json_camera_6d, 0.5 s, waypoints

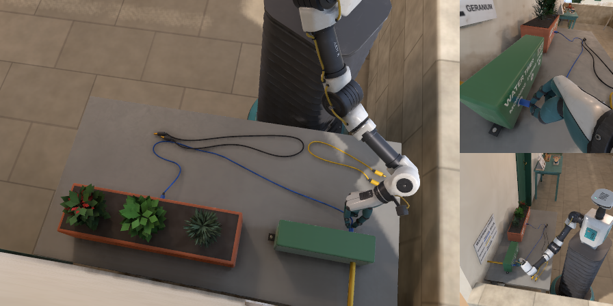R 393 230 1202, -7 80 60, -98 -16 10, 0, tips 14 38 123, 20 55 125, 6 45 63, -10 43 56, -22 41 51. Base. Camera 2075, -4 -36 -93
{"arm": {"position": [0.393, 0.230, 1.202], "rotation": [-0.179, 0.580, -0.795, -0.981, -0.161, 0.104], "gripper": 0.000, "thumb": [0.014, 0.038, 0.123], "index": [0.020, 0.055, 0.125], "middle": [0.006, 0.045, 0.063], "ring": [-0.010, 0.043, 0.056], "little": [-0.022, 0.041, 0.051]}, "base": [0.000, 0.000, 0.000]}

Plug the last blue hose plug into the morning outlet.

{"arm": {"position": [0.393, 0.230, 1.202], "rotation": [-0.176, 0.579, -0.796, -0.982, -0.159, 0.102], "gripper": 0.013, "thumb": [0.015, 0.026, 0.124], "index": [0.016, 0.068, 0.126], "middle": [0.006, 0.046, 0.071], "ring": [-0.010, 0.041, 0.062], "little": [-0.021, 0.039, 0.059]}, "base": [0.000, 0.000, 0.000]}
